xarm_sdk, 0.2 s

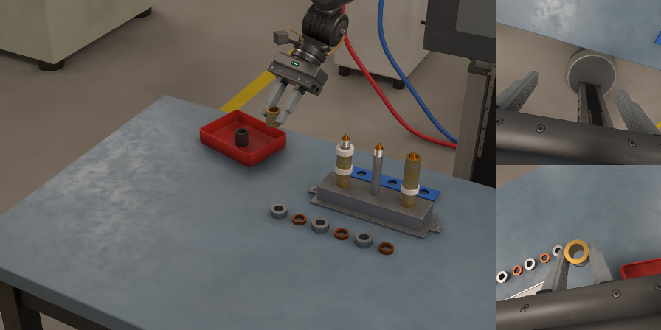R 556 -347 1021, 68 -20 -70, -29 -96 0, 29. L 347 215 1117, 0 0 -100, 0 -100 0, 110. Base. Camera 1846 272 1851, -74 -39 -55, -46 89 -1
right.set_servo_cartesian([556.1, -346.8, 1021.1, -179.8, -45.3, -16.8])
right.set_gripper_position(220)
left.set_servo_cartesian([346.5, 214.7, 1117.3, -179.9, 0.0, 0.1])
left.set_gripper_position(850)
base.move(0.0, 0.0, 0.0)

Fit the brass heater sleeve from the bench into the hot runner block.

right.set_servo_cartesian([553.3, -291.6, 1031.5, -179.8, -45.2, -12.8])
right.set_gripper_position(151)
left.set_servo_cartesian([346.3, 215.2, 1117.2, -180.0, 0.0, 0.1])
